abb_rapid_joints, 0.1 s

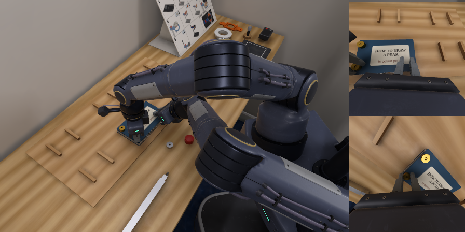R joints -31 68 -67 96 54 51 130, 492 -277 39, 0 0 -100, 3 -100 0, 19. L joints -35 88 36 75 60 -37 84, 402 -370 39, 43 -57 -70, -80 -60 0, 15. Torso joints 532. Base. Camera 487 205 731, -16 -61 -77, -98 20 4
T_ROB_R: MoveAbsJ [-30.8,67.5,-67.3,95.5,53.5,51.1,129.9], vmax, fine, tool0;
T_ROB_R: g_MoveTo 18.5;
T_ROB_L: MoveAbsJ [-35.3,88.3,35.6,75.4,59.6,-36.7,83.8], vmax, fine, tool0;
T_ROB_L: g_MoveTo 15.0;
Set_torso [532.0];
Set_base [0.0,0.0,0.0];

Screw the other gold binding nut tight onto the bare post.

T_ROB_R: MoveAbsJ [-30.8,67.4,-67.4,95.4,53.4,51.4,130.0], vmax, fine, tool0;
T_ROB_R: g_MoveTo 33.5;
T_ROB_L: MoveAbsJ [-35.4,88.5,35.5,75.3,59.9,-36.6,83.6], vmax, fine, tool0;
